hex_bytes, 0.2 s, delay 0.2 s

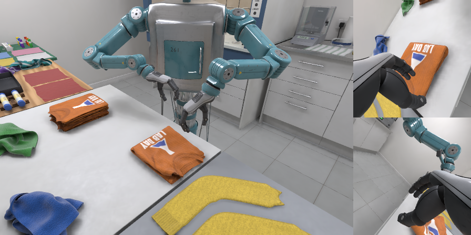R -30 425 835, 32 93 -18, 78 -37 -50, 53, tips 15 13 124, 21 81 125, 4 82 125. L 70 435 626, 13 99 0, 94 -12 32, 53, tips 15 -13 124, 21 -81 125, 4 -82 125. Base. Camera 1364, 0 54 84, 100 0 0

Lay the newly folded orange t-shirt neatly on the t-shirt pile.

7237877C47F87CA8316DB80080080080080080080080080086C7D07FF8A28056916E8800800800800800800800800800800800800
